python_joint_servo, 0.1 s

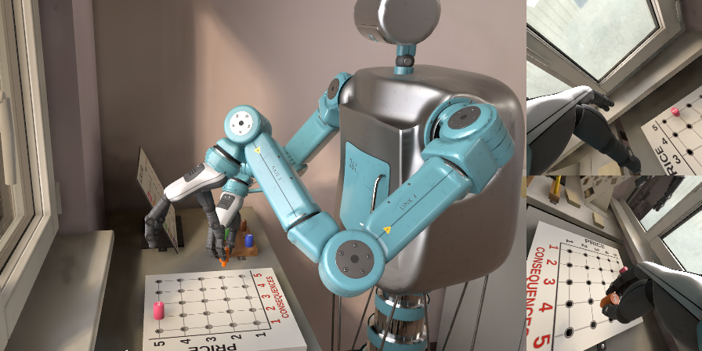R joints 24 38 -37 126 37 -74 10, 408 -129 103, 0 0 -100, 74 67 0, 15, tips 15 32 124, 24 62 125, 6 62 125. L joints 57 14 -39 110 20 -110 45, 529 99 259, 0 0 -100, -100 0 0, 96, tips 15 12 123, 21 -106 124, 4 -106 125. Torso joints 305. Base. Camera 646 929 639, -28 -91 -30, -96 28 4
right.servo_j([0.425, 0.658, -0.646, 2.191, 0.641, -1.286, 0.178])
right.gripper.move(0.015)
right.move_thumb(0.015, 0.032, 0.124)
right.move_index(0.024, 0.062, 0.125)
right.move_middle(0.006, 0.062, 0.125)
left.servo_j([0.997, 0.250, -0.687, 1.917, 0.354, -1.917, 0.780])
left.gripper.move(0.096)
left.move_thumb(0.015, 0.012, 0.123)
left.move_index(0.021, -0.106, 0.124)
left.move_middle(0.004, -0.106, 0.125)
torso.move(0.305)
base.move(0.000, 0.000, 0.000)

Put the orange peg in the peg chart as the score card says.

right.servo_j([0.415, 0.594, -0.697, 2.116, 0.568, -1.238, 0.168])
right.gripper.move(0.000)
right.move_thumb(0.016, 0.042, 0.121)
right.move_index(0.023, 0.057, 0.123)
right.move_middle(0.006, 0.058, 0.123)
